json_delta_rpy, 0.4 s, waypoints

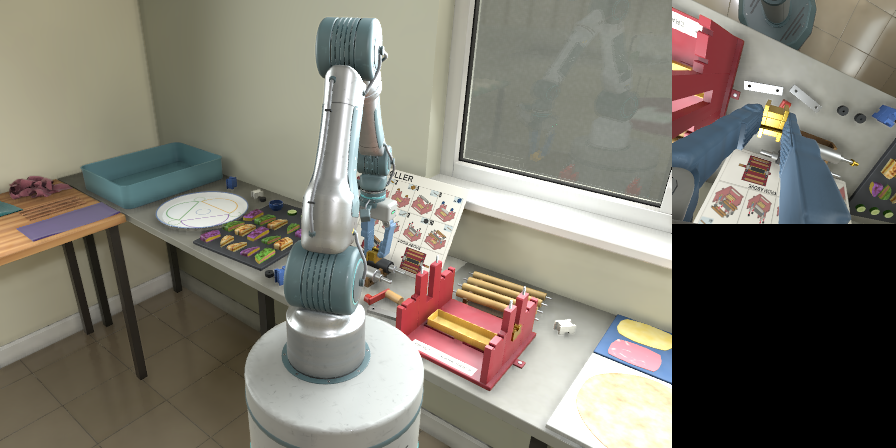R 307 -305 183, 1 0 -100, 92 39 1, 27. Base. Camera -671 417 838, 76 -48 -43, -53 -85 0

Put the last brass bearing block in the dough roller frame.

{"arm": {"position": {"x": -86.9, "y": -65.6, "z": 40.1}, "rotation": {"roll": -0.2, "pitch": 0.3, "yaw": -4.1}, "grip": 0.19}, "base": {"forward": -0.1, "left": 0.0, "turn_left": 0.0}}
